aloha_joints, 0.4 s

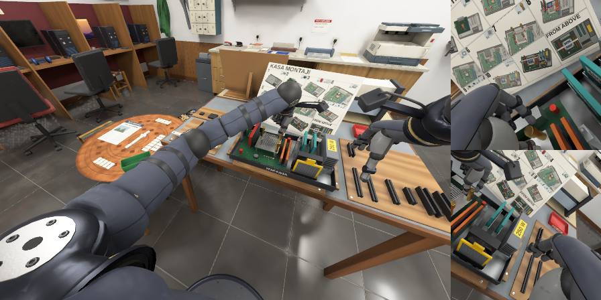R joints 105 47 -80 119 -105 92 -109, 499 -151 996, 0 0 -100, 100 0 0, 96, tips 15 -12 123, 21 106 124, 4 106 125, -13 107 122, -28 104 102. L joints 75 10 -55 70 35 -87 45, 697 48 889, 0 0 -100, -100 -2 0, 8, tips 8 -29 125, 23 -61 126, 7 -44 71, -10 -40 63, -21 -39 58. Torso joints 545. Base. Camera 125 36 1262, 66 32 -68, 44 -90 0
[1.309, 0.180, -0.966, 1.214, 0.617, -1.527, 0.791, 0.08, 0.008, -0.029, 0.125, 0.023, -0.061, 0.126, 0.007, -0.044, 0.071, -0.010, -0.040, 0.063, -0.021, -0.039, 0.058, 1.841, 0.815, -1.392, 2.073, -1.841, 1.607, -1.911, 1.00, 0.015, -0.012, 0.123, 0.021, 0.106, 0.124, 0.004, 0.106, 0.125, -0.013, 0.107, 0.122, -0.028, 0.104, 0.102, 0.545, 0.000, 0.000, 0.000]

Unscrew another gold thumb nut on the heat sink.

[1.309, 0.178, -0.966, 1.210, 0.617, -1.525, 0.790, 0.00, 0.012, -0.046, 0.123, 0.022, -0.045, 0.122, 0.007, -0.044, 0.071, -0.010, -0.040, 0.063, -0.021, -0.039, 0.058, 1.840, 0.815, -1.393, 2.072, -1.842, 1.606, -1.912, 1.00, 0.015, -0.012, 0.123, 0.021, 0.106, 0.124, 0.004, 0.106, 0.125, -0.013, 0.107, 0.122, -0.028, 0.104, 0.102, 0.545, 0.000, 0.000, 0.000]
